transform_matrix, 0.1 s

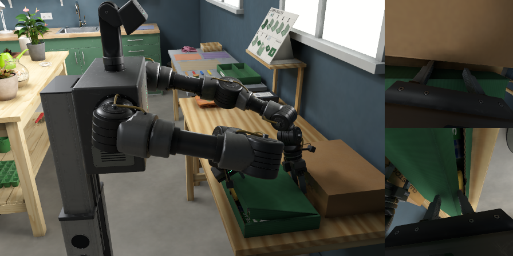R 445 29 931, 40 46 -79, -87 -8 -49, 41. L 699 53 862, 19 -24 -95, 3 -97 25, 70. Base. Camera 222 -1112 1658, 5 91 -41, 100 -7 -2
right matrix: 0.287 -0.869 0.404 0.445 -0.884 -0.077 0.462 0.029 -0.370 -0.489 -0.790 0.931; gripper: 0.041
left matrix: 0.981 0.034 0.192 0.699 0.081 -0.967 -0.243 0.053 0.177 0.254 -0.951 0.862; gripper: 0.070
base: 0.000 0.000 0.000

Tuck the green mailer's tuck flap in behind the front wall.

right matrix: 0.289 -0.861 0.419 0.451 -0.884 -0.073 0.461 0.029 -0.367 -0.504 -0.782 0.931; gripper: 0.039
left matrix: 0.982 0.035 0.186 0.696 0.081 -0.966 -0.244 0.051 0.171 0.255 -0.952 0.860
